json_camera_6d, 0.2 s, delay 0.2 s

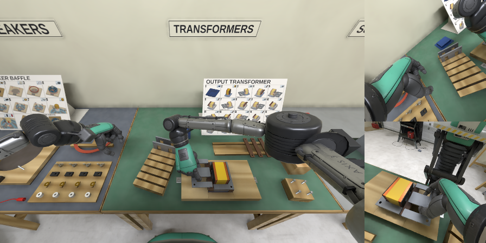R 66 198 533, 42 65 63, 0 70 -71, 20, tips 15 23 124, 16 70 125, 6 45 63, -10 43 56, -22 42 51. L -245 92 502, 17 73 66, -26 68 -69, 26, tips 15 -18 125, 15 -75 126, 6 -43 74, -10 -40 66, -22 -39 60. Base. Head 0 42. Camera 585, 0 -72 -70
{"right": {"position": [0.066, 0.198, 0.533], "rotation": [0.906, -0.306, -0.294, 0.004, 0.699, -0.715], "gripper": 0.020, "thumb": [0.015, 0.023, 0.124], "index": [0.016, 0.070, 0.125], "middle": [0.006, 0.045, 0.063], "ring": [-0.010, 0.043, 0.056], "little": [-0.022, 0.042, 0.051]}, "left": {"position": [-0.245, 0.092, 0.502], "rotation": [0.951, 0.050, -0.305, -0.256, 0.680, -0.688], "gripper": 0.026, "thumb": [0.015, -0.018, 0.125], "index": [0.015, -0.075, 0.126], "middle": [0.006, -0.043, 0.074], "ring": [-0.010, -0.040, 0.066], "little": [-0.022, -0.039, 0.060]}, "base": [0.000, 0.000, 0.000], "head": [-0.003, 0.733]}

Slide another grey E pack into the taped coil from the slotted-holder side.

{"right": {"position": [0.067, 0.199, 0.533], "rotation": [0.906, -0.305, -0.294, 0.004, 0.700, -0.714], "gripper": 0.005, "thumb": [0.017, 0.041, 0.120], "index": [0.018, 0.053, 0.120], "middle": [0.006, 0.045, 0.063], "ring": [-0.010, 0.043, 0.056], "little": [-0.021, 0.041, 0.052]}, "left": {"position": [-0.245, 0.092, 0.501], "rotation": [0.951, 0.050, -0.305, -0.256, 0.680, -0.687], "gripper": 0.026, "thumb": [0.015, -0.018, 0.125], "index": [0.015, -0.075, 0.126], "middle": [0.006, -0.043, 0.074], "ring": [-0.010, -0.040, 0.066], "little": [-0.021, -0.039, 0.060]}, "base": [0.000, 0.000, 0.000], "head": [-0.003, 0.733]}
